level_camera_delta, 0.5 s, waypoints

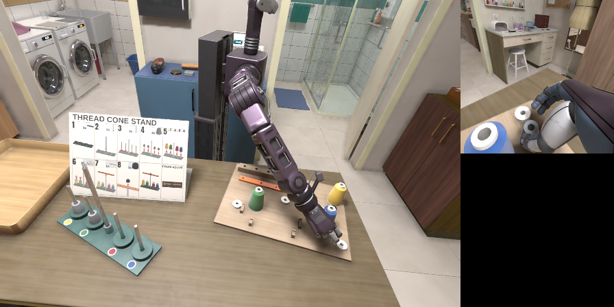R 348 600 432, 53 82 20, 36 -1 -93, 38, tips 12 14 104, 20 65 105, 5 64 105, -8 34 55, -18 33 50. Base. Camera 1516, 5 61 79, 100 -7 0

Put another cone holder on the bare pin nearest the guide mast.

R502531499501500500501t500500500i500500500m500500500r500500499l500500500 B500500500
